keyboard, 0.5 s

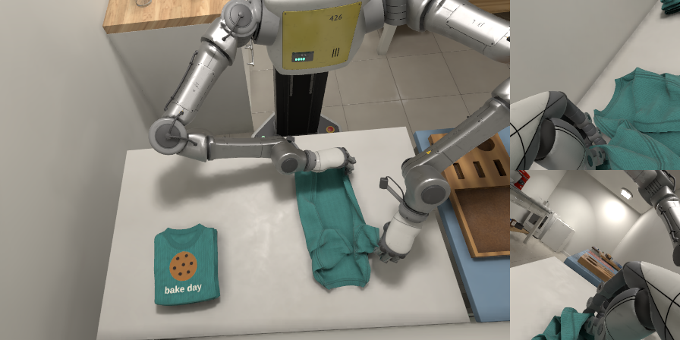R 218 907 455, 48 88 4, 87 -48 7, 0, tips 19 50 132, 27 61 135, 7 61 135, -11 55 132. L 285 875 183, 0 100 0, 42 0 91, 0, tips 19 -50 131, 25 -63 136, 7 -60 135, -11 -55 131. Base. Camera 938, -7 89 44, 100 8 0

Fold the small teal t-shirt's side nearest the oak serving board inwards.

L> d25 f17 w1 q9 ring 0 1 0
